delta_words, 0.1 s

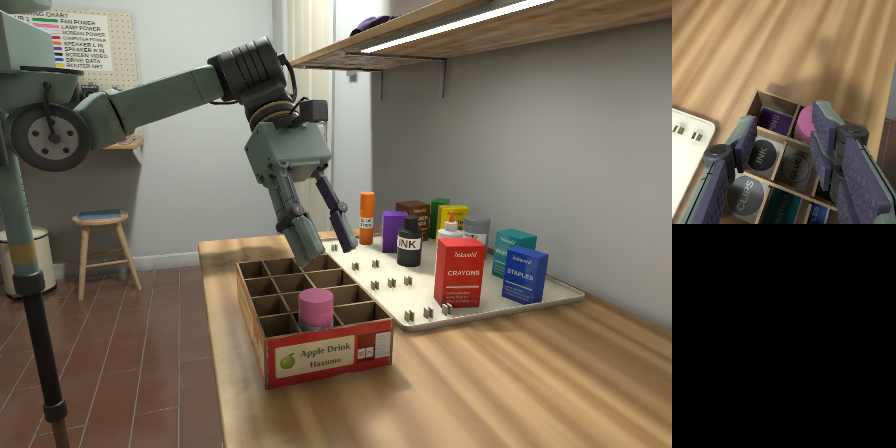R -9 145 464, 40 77 -49, -77 0 -63, 44. Base. Camera 1082, 0 26 97, 100 -2 0

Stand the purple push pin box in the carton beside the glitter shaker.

R right 18 down 1 away 49 tipaway 1 ccw 7 tipleft 1 open 3 B500500500
